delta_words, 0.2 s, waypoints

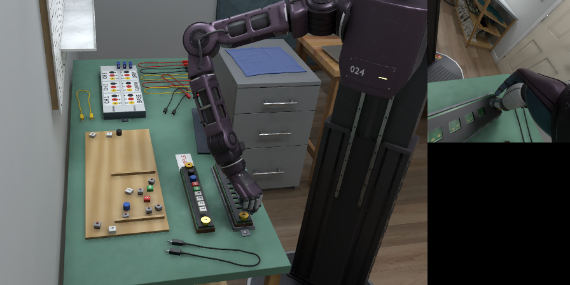R 154 844 989, 0 100 0, 77 0 -64, 2, tips 14 30 106, 13 52 105, 5 37 62, -8 34 55, -18 33 50. Base. Camera 896, 4 54 84, 100 -7 0

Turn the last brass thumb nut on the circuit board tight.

R up 8 tipaway 0 close 2t499507499i498502499m500500500r500500500l500500500 B500500500
